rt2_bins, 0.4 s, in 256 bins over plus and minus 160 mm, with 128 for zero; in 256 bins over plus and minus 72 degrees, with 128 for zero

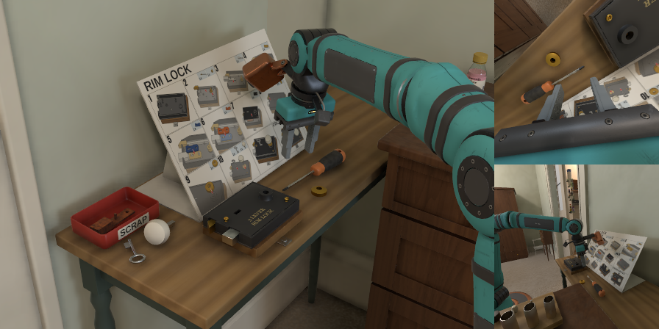R 797 -53 111, 16 3 -99, -8 100 1, 46. Base. Camera -200 497 725, 79 -35 -50, -40 -92 1

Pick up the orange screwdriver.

0 157 79 121 128 137 76 149 128 128 128
